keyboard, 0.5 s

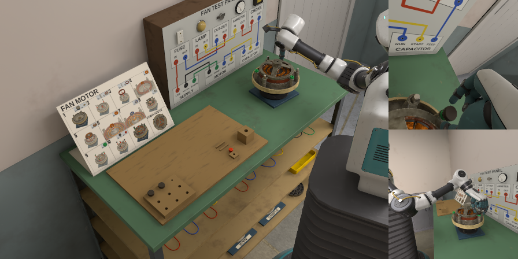R 354 942 1529, -2 100 0, 12 0 99, 18, tips 14 23 124, 16 69 125, 7 43 70, -10 40 60, -22 40 55. Base. Camera 1098, -3 67 74, 100 4 0

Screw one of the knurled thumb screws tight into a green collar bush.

> d1 w2 i1 q41 x2 thumb -2 2 0 middle 0 0 2 ring 0 0 3 little 0 0 1
